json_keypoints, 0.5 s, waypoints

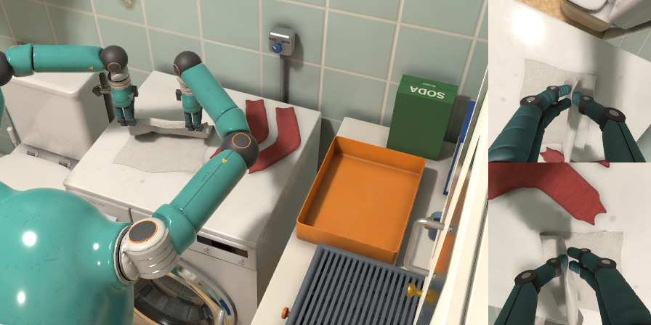R 612 -85 936, 9 1 -100, -98 -19 -9, 0, tips 0 -10 146, 12 4 148, -12 5 147. L 560 106 941, 8 2 -100, 95 28 8, 0, tips 0 11 146, 12 -6 147, -12 -4 147. Base. Camera -564 -744 2181, 63 28 -72, 37 -93 -3
{"right": {"points": [601.3, -86.9, 1055.4, 622.1, -83.3, 936.9, 602.6, -87.2, 935.0], "thumb": [0.0, -9.6, 145.6], "index": [11.5, 4.1, 147.7], "middle": [-11.5, 4.7, 146.9]}, "left": {"points": [550.1, 103.7, 1060.5, 569.3, 109.0, 941.7, 550.2, 103.3, 940.1], "thumb": [0.0, 11.0, 145.8], "index": [11.5, -5.9, 147.1], "middle": [-11.5, -4.0, 147.2]}, "base": [0.0, 0.0, 0.000]}

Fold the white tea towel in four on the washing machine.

{"right": {"points": [665.8, -73.0, 1061.9, 706.8, -65.7, 948.9, 687.9, -69.4, 943.6], "thumb": [0.0, 21.9, 125.4], "index": [11.5, -22.6, 131.5], "middle": [-11.5, -19.8, 132.4]}, "left": {"points": [634.5, 118.9, 1070.3, 662.2, 126.7, 953.4, 643.3, 121.1, 950.2], "thumb": [0.0, -21.3, 125.5], "index": [11.5, 19.0, 132.5], "middle": [-11.5, 22.6, 131.4]}, "base": [-0.1, 0.2, 0.000]}
